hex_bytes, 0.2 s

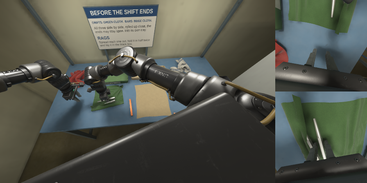R -243 652 347, 0 100 0, -27 0 96, 23. L -436 599 325, 0 100 0, 9 0 -100, 30. Base. Head -23 57. Camera 670, 0 84 54, 100 0 0

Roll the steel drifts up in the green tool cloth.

801803789800800800CA1800800800800800800B99800800800800800
